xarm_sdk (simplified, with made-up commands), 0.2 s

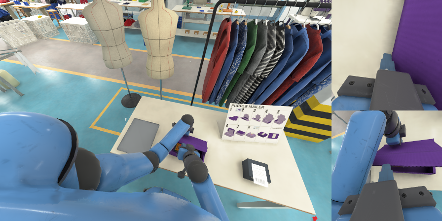R 383 22 243, 65 32 -70, 19 -95 -25, 0. L 564 22 70, 17 -7 -98, -98 5 -17, 0. Camera 101 26 882, 59 21 -78, 33 -94 0
right.set_servo_cartesian([383.2, 22.4, 243.5, -159.9, -42.2, -2.5])
right.set_gripper_position(0)
left.set_servo_cartesian([564.3, 21.8, 69.6, -170.2, -3.7, -93.6])
left.set_gripper_position(0)

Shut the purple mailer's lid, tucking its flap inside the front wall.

right.set_servo_cartesian([374.8, 22.2, 225.9, -160.2, -43.7, -2.3])
left.set_servo_cartesian([564.0, 21.9, 69.0, -168.3, -4.3, -93.7])
